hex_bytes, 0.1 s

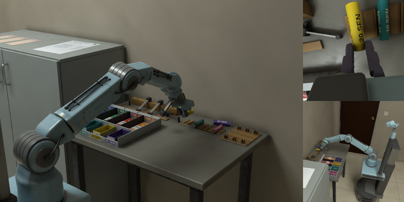R 135 661 1763, 31 87 38, 78 0 -63, 20. Base. Camera 724, 0 32 95, 100 1 0

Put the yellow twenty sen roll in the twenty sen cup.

7C87A673A7FA7D57FEFFF800800800
